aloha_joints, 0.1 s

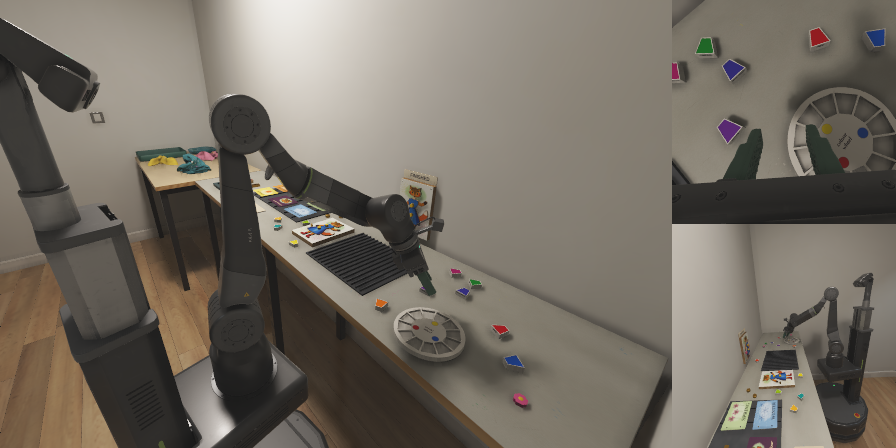R joints 23 15 105 -24 34 45, 445 -282 891, 33 -39 -86, -77 -64 0, 45. Torso joints 278. Base. Camera -177 -565 1342, 65 64 -40, 70 -72 -1
[0.395, 0.265, 1.838, -0.427, 0.599, 0.788, 0.41, 0.278, 0.000, 0.000, 0.000]

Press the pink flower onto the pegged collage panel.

[0.503, 0.312, 1.792, -0.453, 0.609, 0.825, 0.41, 0.278, 0.000, 0.000, 0.000]
